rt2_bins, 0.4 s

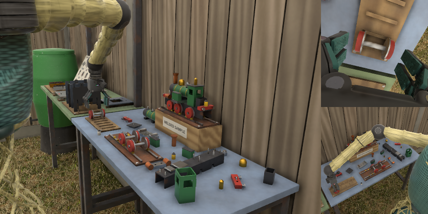R 706 381 86, 0 0 -100, -96 28 0, 98. Base. Camera -166 -903 484, 71 65 -26, 68 -73 2

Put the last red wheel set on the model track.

0 128 127 127 128 128 128 32 128 128 128
